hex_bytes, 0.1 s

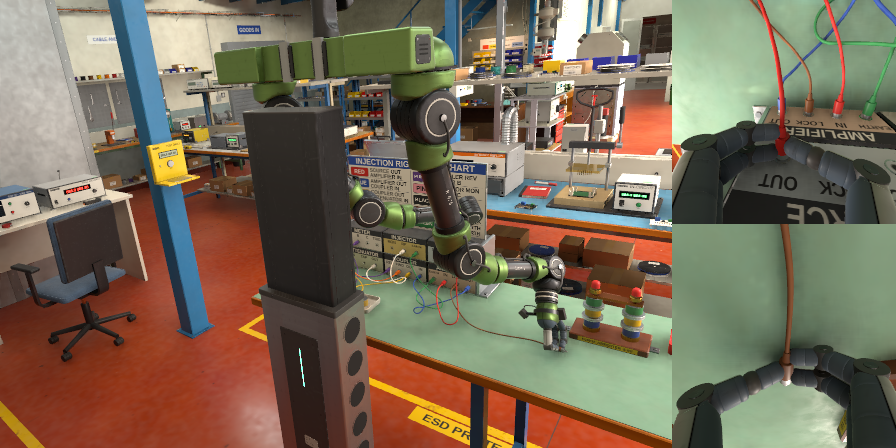R 567 835 1140, 22 96 -17, 63 0 78, 4, tips 0 -9 125, 12 13 129, -12 13 131. L 388 715 1499, 22 97 7, -72 11 69, 4, tips 0 9 127, 12 -12 131, -12 -12 132. Base. Camera 838, -3 33 94, 100 9 0

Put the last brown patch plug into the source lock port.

800800800800800800FFF800800800800800800800800800800800800800800800F04800881833800793820800787820800800800
